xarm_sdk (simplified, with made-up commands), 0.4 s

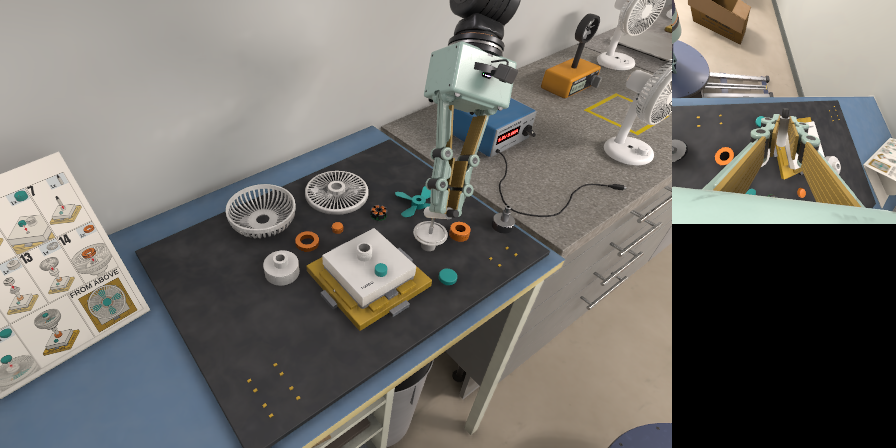R 366 -625 167, 52 43 -74, 85 -34 41, 17. Camera 850 -235 689, -40 -60 -69, -82 57 -2
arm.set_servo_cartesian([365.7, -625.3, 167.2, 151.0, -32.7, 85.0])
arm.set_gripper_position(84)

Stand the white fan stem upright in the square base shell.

arm.set_servo_cartesian([421.5, -660.4, 158.2, 144.8, -60.0, 77.9])
arm.set_gripper_position(41)
